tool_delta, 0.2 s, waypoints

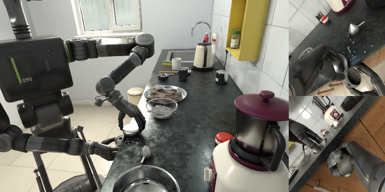R -132 556 690, 84 9 54, 54 0 -84, 68, tips 15 6 124, 21 88 126, 4 89 125, -13 89 122, -28 89 109. L -88 477 683, -1 100 0, -96 -1 26, 72, tips 15 -2 124, 22 -89 125, 4 -89 125, -13 -82 121, -28 -84 109. Camera 1410, -3 42 91, 100 6 0

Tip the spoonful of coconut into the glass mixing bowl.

R501494505500500500485t500521498i500488500m500494499r500497500l500500500 L493490501500500497485t501469498i499518499m500509499r500503499
